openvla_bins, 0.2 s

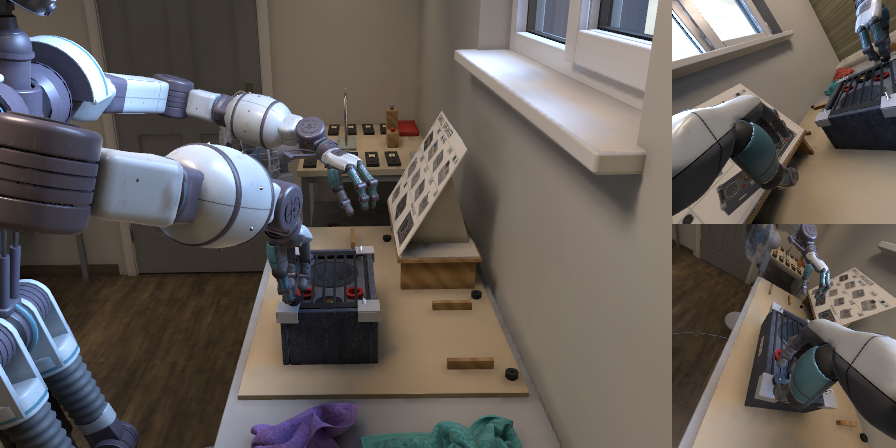R -85 123 1239, 4 92 39, 29 -38 88, 29, tips 21 33 153, 33 82 155, 9 82 155. L 57 -48 1637, 34 94 -1, -56 21 80, 58, tips 22 -18 153, 34 -97 155, 9 -97 155. Base. Camera 1588, -3 -93 -37

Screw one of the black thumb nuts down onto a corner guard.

128 129 128 127 102 119 61 128 128 128 128 128 128 128 128 128 128 128 128 128 128 128 125 128 128 128 128 128 128 128 128 128 128 128 128
